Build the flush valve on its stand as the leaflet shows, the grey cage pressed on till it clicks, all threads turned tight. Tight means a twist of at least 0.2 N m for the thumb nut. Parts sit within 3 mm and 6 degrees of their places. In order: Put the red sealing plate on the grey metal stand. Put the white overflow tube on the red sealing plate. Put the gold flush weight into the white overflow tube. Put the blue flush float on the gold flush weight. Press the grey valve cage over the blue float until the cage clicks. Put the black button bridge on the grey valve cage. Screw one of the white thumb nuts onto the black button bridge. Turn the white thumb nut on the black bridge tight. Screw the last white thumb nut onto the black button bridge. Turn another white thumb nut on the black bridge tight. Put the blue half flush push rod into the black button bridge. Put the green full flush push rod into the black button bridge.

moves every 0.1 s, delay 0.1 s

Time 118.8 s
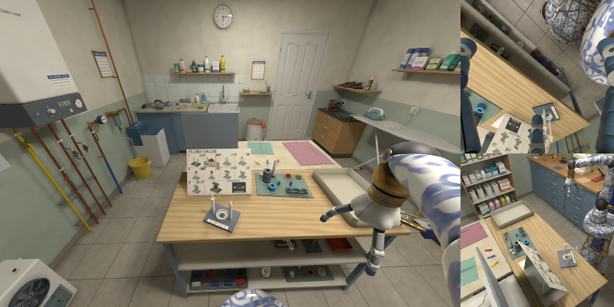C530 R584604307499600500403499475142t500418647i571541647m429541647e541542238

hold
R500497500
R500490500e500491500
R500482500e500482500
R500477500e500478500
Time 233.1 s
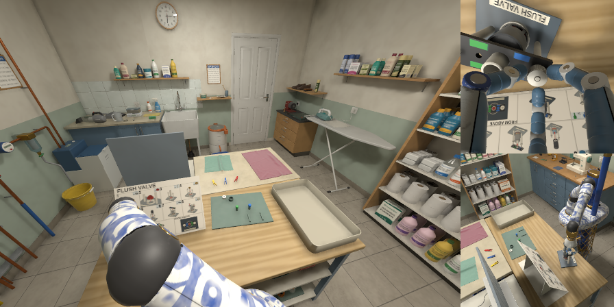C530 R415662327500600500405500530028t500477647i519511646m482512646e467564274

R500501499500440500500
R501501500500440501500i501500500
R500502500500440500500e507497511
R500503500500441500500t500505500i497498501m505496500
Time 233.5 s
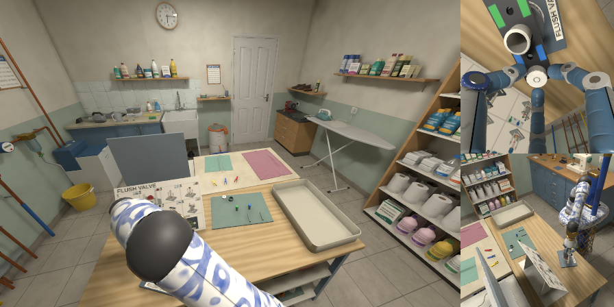C530 R415663327500600500417500444031t500477647i520511646m480512647e471562280

R500503500500441500500
R501501500500454500500t500505500i496498500m505496499
R500500499500477500500t500499500i495497500m501499500
R500500499500508500500i495497500m502500499
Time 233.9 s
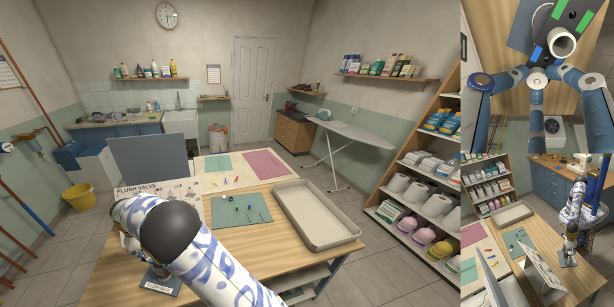C530 R415664326500600500476500403023t500481647i517510647m482509647e473561285

R500500500500537500500t500503499i499499499m504499499e494502489
R500501500500554500500t500508497i494497496m509496496
R500500500500560500500t500511496i488495493m514492493
R500500500500560500500t500512495i485494493m515490492
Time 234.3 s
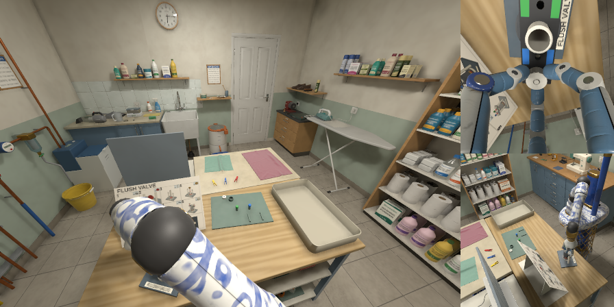C530 R415664327500600500428500430021t500481647i516507646m484510647e471562282

R500500500500560500500i485494493e490505486
R500500500500561500500
R500500500500560500500m515490492
R500500500499559500500i486495493e490507487
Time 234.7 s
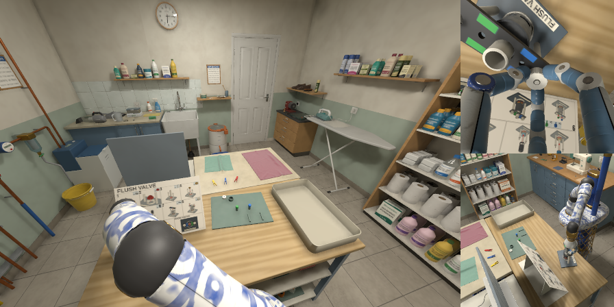C530 R415664327500600500401500513020t500482646i516507646m484510647e468563276

R500500500499559500500
R500500500500560499500
R500500501500560499500
R501501501500559500500e490510487
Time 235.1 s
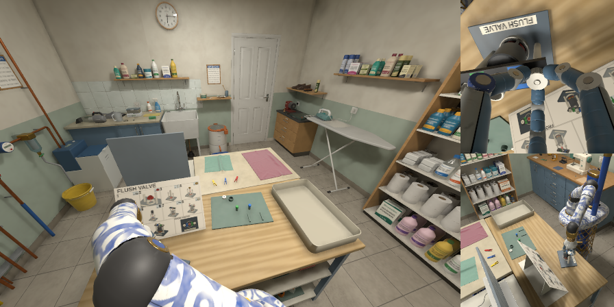C530 R415664327501600500448500586020t500482646i516507646m484510647e464567271

R501501501500559500500
R500500500500546500500t500505498i492498497m507495497
R500500500500522500500t500499500i499500500m499500500
R501500500500506500500i501501500
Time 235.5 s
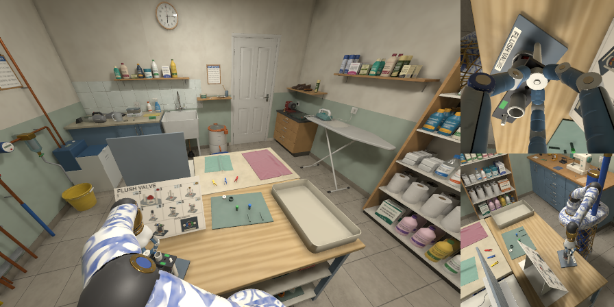C530 R415663327500600500519500598021t500482647i516507646m484510647e460570266

Rt500499500i501501500m499501500
Rt500498500i501501500m498501500
Rt500497500i502502500m497501500
Rt500496500i503502500m497502500
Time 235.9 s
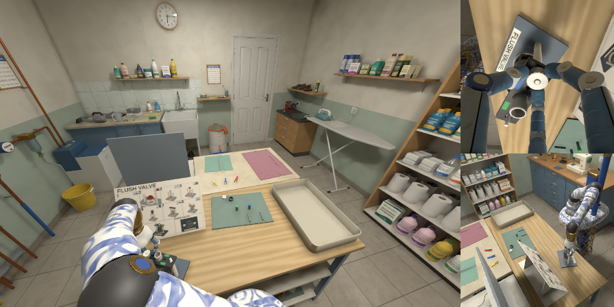C530 R415663327500600500521500598026t500479647i519508647m482512647e460570266

Rt500498500m498501500
R500499500500494500500i501501500
R500498500500472500500
R500498500500451500500m499500500e507493507
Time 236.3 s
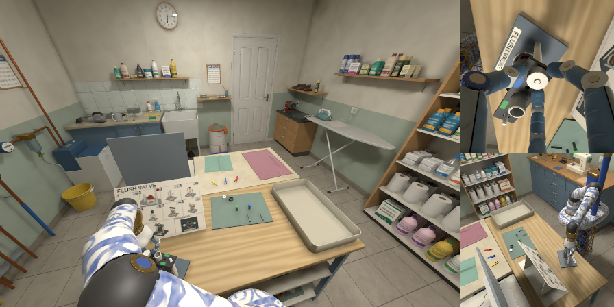C530 R415663327500600500512500599031t500477647i521510647m480513647e460570266

R500497500501442500500i500501500
R500497499500441500500
R500497500500440500500i500501500
R500497501500440500500i500501500e509492512
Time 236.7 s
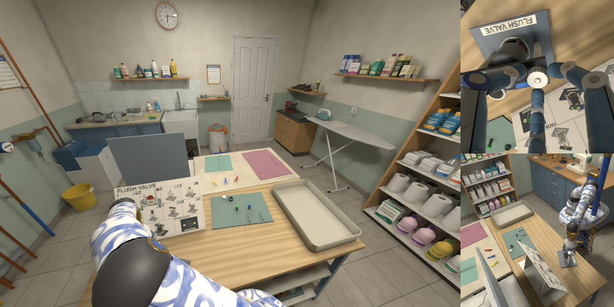C530 R415662327501600500433500575031t500477647i521511647m479513647e464566271

R500498500500439500500
R500499499500440500500
R501500500500441500500
R501501500500441500500e507497511
